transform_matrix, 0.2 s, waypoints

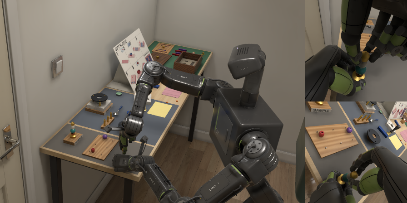R 466 -166 80, 0 1 -100, 6 -100 -1, 13, tips 15 33 124, 24 62 125, 6 61 125, -10 43 56, -22 42 51. L 467 -166 13, -16 -69 -70, -97 25 -3, 14, tips 17 -27 125, 15 -66 125, 6 -45 63, -10 -43 56, -22 -42 51. Base. Camera 622 1174 1094, -17 -85 -49, -99 15 8
right matrix: 0.998 0.063 0.000 0.466 0.063 -0.998 0.014 -0.166 0.001 -0.014 -1.000 0.080; gripper: 0.013; thumb: 0.015 0.033 0.124; index: 0.024 0.062 0.125; middle: 0.006 0.061 0.125; ring: -0.010 0.043 0.056; little: -0.022 0.042 0.051
left matrix: -0.192 -0.969 -0.158 0.467 -0.676 0.247 -0.694 -0.166 0.712 -0.027 -0.702 0.013; gripper: 0.014; thumb: 0.017 -0.027 0.125; index: 0.015 -0.066 0.125; middle: 0.006 -0.045 0.063; ring: -0.010 -0.043 0.056; little: -0.022 -0.042 0.051
base: 0.000 0.000 0.000

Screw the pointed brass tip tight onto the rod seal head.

right matrix: 0.942 0.336 0.001 0.466 0.336 -0.942 0.020 -0.165 0.007 -0.019 -1.000 0.080; gripper: 0.021; thumb: 0.015 0.029 0.124; index: 0.024 0.066 0.125; middle: 0.006 0.065 0.125; little: -0.021 0.041 0.051
left matrix: -0.192 -0.969 -0.157 0.467 -0.678 0.247 -0.692 -0.166 0.710 -0.026 -0.704 0.011; gripper: 0.000; thumb: 0.015 -0.037 0.122; index: 0.016 -0.055 0.122; middle: 0.006 -0.044 0.062; ring: -0.010 -0.043 0.055; little: -0.021 -0.041 0.052
